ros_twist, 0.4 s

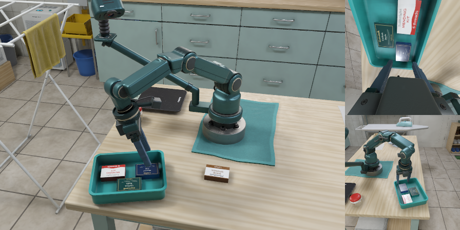R 256 -202 77, -8 27 -96, -96 -29 0, 56. Camera 960 32 700, -81 -18 -55, -21 98 -1

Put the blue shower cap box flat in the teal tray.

twist: {linear: {x: -0.060, y: 0.053, z: 0.142}, angular: {x: -0.52, y: -0.15, z: 0.00}}
gripper: {position: 0.080}
